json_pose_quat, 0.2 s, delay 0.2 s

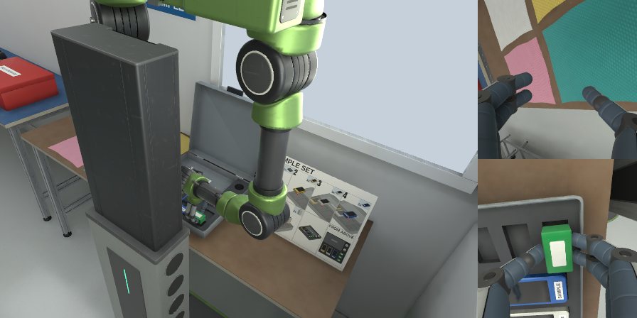R 207 66 70, 0 -1 -100, -100 1 0, 26, tips 0 -21 144, 12 22 146, -12 22 146. L 247 549 185, 29 51 -81, -37 -72 -58, 60, tips 0 39 146, 12 -38 147, -12 -38 147. Base. Camera -472 -476 982, 70 40 -59, 55 -83 9
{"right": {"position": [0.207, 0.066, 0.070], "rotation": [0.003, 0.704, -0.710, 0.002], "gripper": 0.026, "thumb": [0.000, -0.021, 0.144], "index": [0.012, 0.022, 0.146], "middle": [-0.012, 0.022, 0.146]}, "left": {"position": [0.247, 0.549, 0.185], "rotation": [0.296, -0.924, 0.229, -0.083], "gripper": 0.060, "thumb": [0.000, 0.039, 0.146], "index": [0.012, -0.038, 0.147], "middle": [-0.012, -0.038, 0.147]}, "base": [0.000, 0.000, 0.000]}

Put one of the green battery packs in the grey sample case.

{"right": {"position": [0.209, 0.066, 0.061], "rotation": [0.013, 0.704, -0.710, -0.007], "gripper": 0.011, "thumb": [0.000, 0.000, 0.136], "index": [0.012, 0.003, 0.139], "middle": [-0.012, 0.003, 0.139]}, "left": {"thumb": [0.000, 0.040, 0.146], "middle": [-0.012, -0.039, 0.147]}}
